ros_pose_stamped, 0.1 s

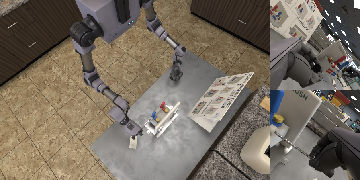R 504 -323 966, 27 5 -96, 96 9 27, 1, tips 15 38 124, 21 54 125, 5 54 125, -12 43 56, -28 40 51. L 400 150 952, 0 -100 0, -100 0 0, 17, tips 16 -29 124, 22 -62 125, 5 -59 125, -12 -43 56, -28 -40 50. Base. Camera 665 -412 2010, -34 25 -91, 70 71 -7
right_pose: {position: {x: 0.5039, y: -0.3232, z: 0.9663}, orientation: {x: 0.664, y: 0.735, z: 0.109, w: 0.084}}
right_gripper: {position: 0.0009}
right_thumb: {thumb_x: 0.0151, thumb_y: 0.0382, thumb_z: 0.1237}
right_index: {index_x: 0.0211, index_y: 0.0544, index_z: 0.1253}
right_middle: {middle_x: 0.0050, middle_y: 0.0537, middle_z: 0.1249}
right_ring: {ring_x: -0.0118, ring_y: 0.0426, ring_z: 0.0556}
right_little: {little_x: -0.0277, little_y: 0.0399, little_z: 0.0511}
left_pose: {position: {x: 0.4000, y: 0.1500, z: 0.9516}, orientation: {x: 0.500, y: -0.500, z: 0.500, w: 0.499}}
left_gripper: {position: 0.0165}
left_thumb: {thumb_x: 0.0158, thumb_y: -0.0290, thumb_z: 0.1242}
left_index: {index_x: 0.0218, index_y: -0.0618, index_z: 0.1252}
left_middle: {middle_x: 0.0050, middle_y: -0.0592, middle_z: 0.1247}
left_ring: {ring_x: -0.0118, ring_y: -0.0427, ring_z: 0.0556}
left_little: {little_x: -0.0277, little_y: -0.0399, little_z: 0.0504}
base: {forward: 0.0000, left: 0.0000, turn_left: 0.000}

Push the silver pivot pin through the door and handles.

right_pose: {position: {x: 0.5038, y: -0.3175, z: 0.9663}, orientation: {x: 0.664, y: 0.735, z: 0.110, w: 0.083}}
right_gripper: {position: 0.0000}
right_thumb: {thumb_x: 0.0163, thumb_y: 0.0517, thumb_z: 0.1187}
right_index: {index_x: 0.0201, index_y: 0.0460, index_z: 0.1221}
right_middle: {middle_x: 0.0050, middle_y: 0.0471, middle_z: 0.1217}
right_ring: {ring_x: -0.0116, ring_y: 0.0426, ring_z: 0.0555}
right_little: {little_x: -0.0275, little_y: 0.0400, little_z: 0.0510}
left_pose: {position: {x: 0.4000, y: 0.1499, z: 0.9516}, orientation: {x: 0.500, y: -0.500, z: 0.500, w: 0.499}}
left_gripper: {position: 0.0018}
left_thumb: {thumb_x: 0.0169, thumb_y: -0.0429, thumb_z: 0.1201}
left_index: {index_x: 0.0214, index_y: -0.0562, index_z: 0.1233}
left_middle: {middle_x: 0.0050, middle_y: -0.0520, middle_z: 0.1215}
left_ring: {ring_x: -0.0117, ring_y: -0.0427, ring_z: 0.0555}
left_little: {little_x: -0.0274, little_y: -0.0395, little_z: 0.0506}
base: {forward: 0.0000, left: 0.0001, turn_left: 0.000}
